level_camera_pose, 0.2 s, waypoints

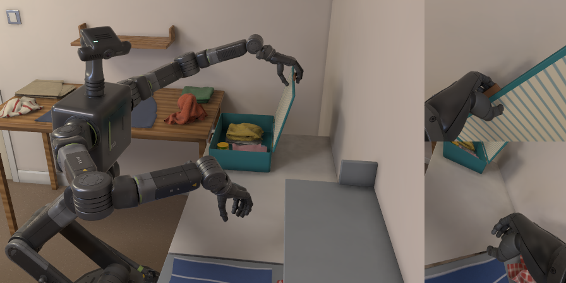R 52 800 1141, 0 100 1, 69 -1 72, 28, tips 15 25 124, 21 68 125, 4 69 125, -13 69 122, -27 71 109. L 333 614 1829, 33 94 -5, -93 33 14, 30, tips 15 -24 124, 21 -69 125, 4 -69 125, -13 -70 122, -28 -72 109. Base. Camera 951, 0 44 90, 100 0 0
R513700535500600501569499572028t500500500i500500500m500500500r500500500l500500500 L583654707533594495407533514030t500500500i500500500m500500500r500500500l500500500 B500500500

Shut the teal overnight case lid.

R513700535500600501569499572029i500501500 L583653707t499500501
